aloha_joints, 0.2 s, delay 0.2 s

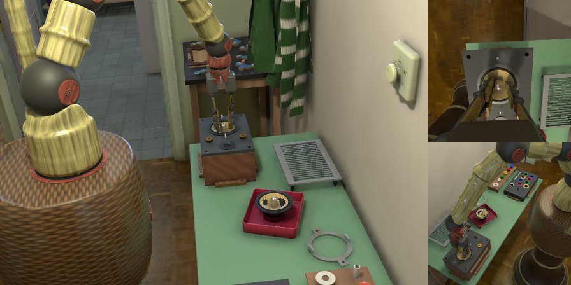R joints -42 36 33 78 0 33 -40, 497 413 139, 0 0 -100, 99 -15 0, 30. Torso joints 371. Base. Camera 187 -1089 956, 15 85 -50, 97 -22 -7
[-0.724, 0.627, 0.581, 1.355, 0.000, 0.571, -0.700, 0.23, 0.371, 0.000, 0.000, 0.000]

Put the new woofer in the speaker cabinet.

[-0.725, 0.617, 0.582, 1.363, -0.003, 0.571, -0.697, 0.24, 0.371, 0.000, 0.000, 0.000]
